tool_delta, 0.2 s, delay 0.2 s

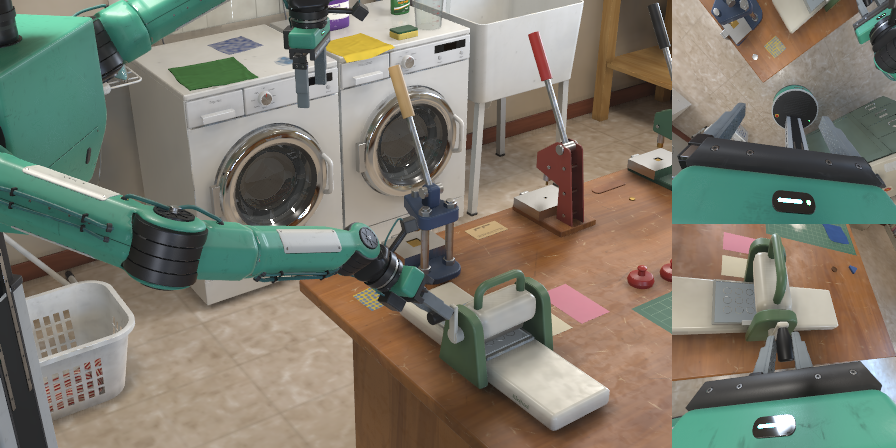R 149 924 1382, 72 69 12, 50 -39 -77, 24. L -64 605 1638, 0 100 0, -24 0 -97, 110. Camera 1081, -2 48 88, 100 3 0

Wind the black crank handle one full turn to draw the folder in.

R500500500500500500526 L500500500500500500500
